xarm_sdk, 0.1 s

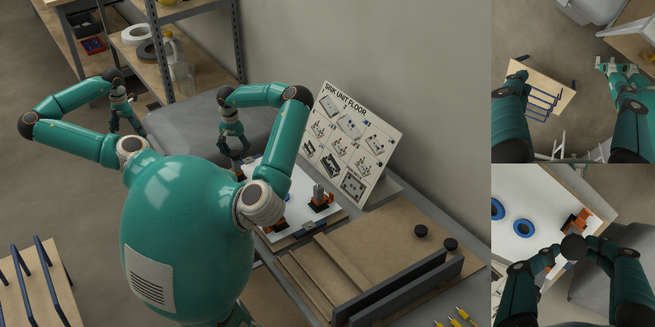R 367 96 1011, 0 0 -100, -20 98 0, 35, tips 0 -26 145, 12 26 147, -12 25 146. L 221 454 1075, 0 0 -100, 0 -100 0, 126, tips 0 75 145, 12 -74 147, -12 -74 147. Base. Camera -770 -807 2158, 61 46 -64, 54 -84 -9
right.set_servo_cartesian([367.4, 95.8, 1010.6, 179.8, 0.2, -168.6])
right.set_gripper_position(233)
right.move_thumb(0.0, -26.4, 145.2)
right.move_index(11.5, 25.6, 146.5)
right.move_middle(-11.5, 25.1, 146.4)
left.set_servo_cartesian([220.7, 454.0, 1075.2, 180.0, 0.0, 0.0])
left.set_gripper_position(850)
left.move_thumb(0.0, 75.1, 145.5)
left.move_index(11.5, -74.1, 146.5)
left.move_middle(-11.5, -74.1, 146.5)
base.move(0.0, 0.0, 0.0)

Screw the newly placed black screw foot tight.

right.set_servo_cartesian([367.6, 95.6, 1010.5, 179.8, 0.2, -168.8])
right.set_gripper_position(260)
right.move_thumb(0.0, -28.9, 145.2)
right.move_index(11.5, 28.1, 146.5)
right.move_middle(-11.5, 27.6, 146.4)
left.set_servo_cartesian([220.8, 453.9, 1075.3, 180.0, 0.0, 0.0])
base.move(-0.1, -0.1, 0.0)
